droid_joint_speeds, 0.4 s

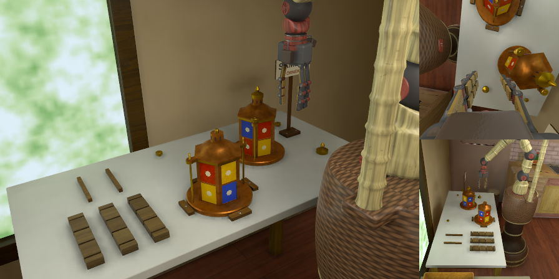R joints 7 -7 35 111 1 40 -111, 449 -46 1019, 0 1 -100, 97 23 0, 58. Torso joints 257. Base. Camera -402 743 1444, 78 -45 -43, -52 -86 -5

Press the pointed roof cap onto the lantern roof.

[0.48, 0.26, 0.10, -0.16, 0.02, -0.21, -0.88, 0.56, 0.000, 0.000, 0.000, 0.000]
